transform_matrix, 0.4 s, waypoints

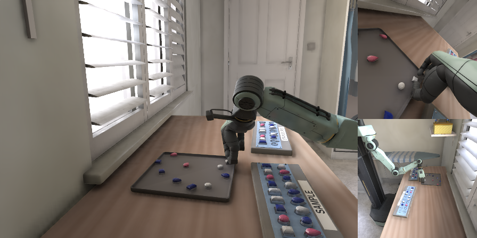R 630 40 15, 0 0 -100, 30 -95 0, 11, tips 23 35 129, 23 78 130, 8 52 90, -13 48 80. Base. Camera 534 831 333, 31 -93 -22, -95 -31 -3
matrix: 0.953 0.304 0.001 0.630 0.304 -0.953 0.000 0.040 0.001 0.000 -1.000 0.015; gripper: 0.011; thumb: 0.023 0.035 0.129; index: 0.023 0.078 0.130; middle: 0.008 0.052 0.090; ring: -0.013 0.048 0.080
base: 0.000 0.000 0.000

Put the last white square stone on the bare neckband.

matrix: 0.953 0.304 0.001 0.633 0.304 -0.953 0.001 0.039 0.001 0.000 -1.000 0.008; gripper: 0.003; thumb: 0.023 0.039 0.129; index: 0.024 0.069 0.130; ring: -0.013 0.048 0.079
